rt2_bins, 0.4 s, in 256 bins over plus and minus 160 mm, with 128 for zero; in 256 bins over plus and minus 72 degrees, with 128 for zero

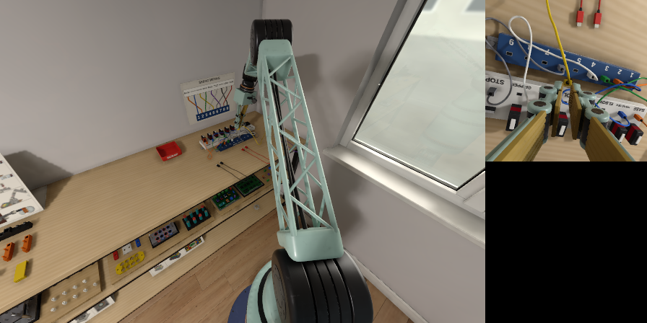R 911 -449 123, 9 22 -97, -16 97 20, 11. Base. Camera 46 160 752, 59 -44 -68, -60 -80 0

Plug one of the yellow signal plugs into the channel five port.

0 130 149 110 108 160 115 255 128 128 128
